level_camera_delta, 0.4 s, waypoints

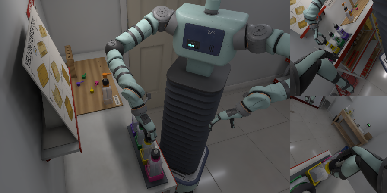R 25 708 569, -1 100 0, 57 1 -82, 27, tips 12 20 104, 18 60 105, 4 59 104. L 343 697 616, 0 100 0, 100 0 4, 81, tips 13 10 103, 18 -89 104, 3 -90 105. Base. Camera 879, 1 65 76, 100 -1 0

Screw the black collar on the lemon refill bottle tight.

R500501501500578500487t503506499i499493499m500499500 L500500500500500500500 B500500500
